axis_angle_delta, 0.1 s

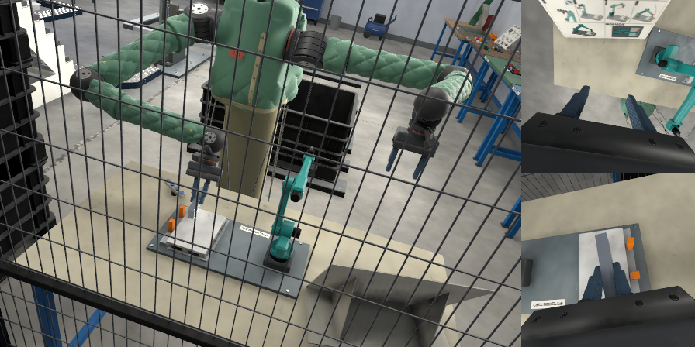R 704 56 127, 60 6 -80, 11 -99 0, 20. L 636 639 403, 1 -1 -100, 0 -100 1, 66. Base. Camera 1680 408 929, -83 -14 -54, -27 95 17

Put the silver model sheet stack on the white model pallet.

right position: 2.9 -2.5 -1.6; rotation: -0.01 0.01 -1.00 5.1; gripper: 0.0
left position: 0.0 0.0 0.0
base: 0.0 0.0 0.0
